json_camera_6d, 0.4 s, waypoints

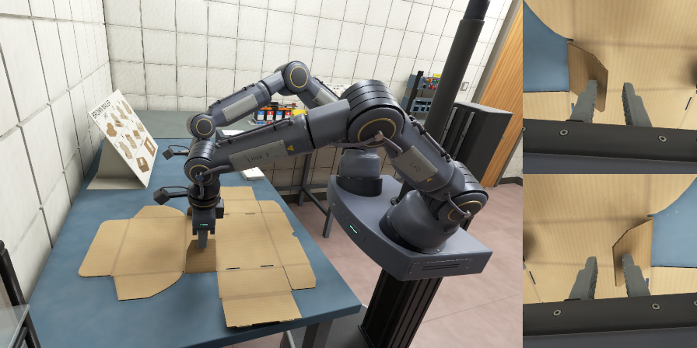R -177 86 826, -5 98 21, -23 -22 95, 30. L -144 153 694, -15 78 61, -18 -62 76, 30. Base. Camera 516, 10 -90 -42
{"right": {"position": [-0.177, 0.086, 0.826], "rotation": [-0.971, -0.003, -0.237, -0.231, -0.218, 0.948], "gripper": 0.030}, "left": {"position": [-0.144, 0.153, 0.694], "rotation": [-0.972, -0.001, -0.235, -0.184, -0.623, 0.761], "gripper": 0.030}, "base": [0.000, 0.000, 0.000]}

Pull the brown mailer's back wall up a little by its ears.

{"right": {"position": [-0.192, 0.078, 0.859], "rotation": [-0.976, 0.111, -0.186, -0.215, -0.395, 0.893], "gripper": 0.022}, "left": {"position": [-0.143, 0.176, 0.665], "rotation": [-0.977, 0.117, -0.177, -0.212, -0.471, 0.857], "gripper": 0.022}, "base": [0.000, 0.000, 0.000]}
